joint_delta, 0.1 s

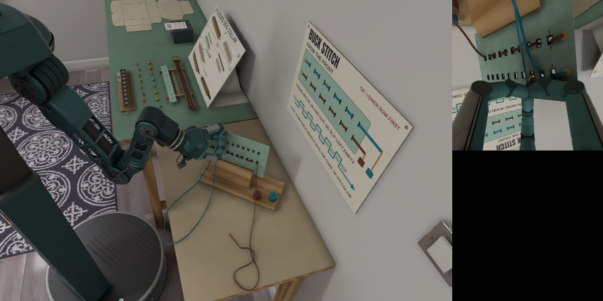R joints 68 20 137 6 -108 -79, 360 -377 208, 88 -28 -37, 46 69 56, 0, tips 0 -7 136, 8 4 137, -7 4 137. Torso joints 579. Base. Camera -194 -753 889, 56 37 -74, 59 -81 4

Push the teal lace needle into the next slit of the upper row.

R497497498497505501500t500501500i496498497m505497497 B500500500
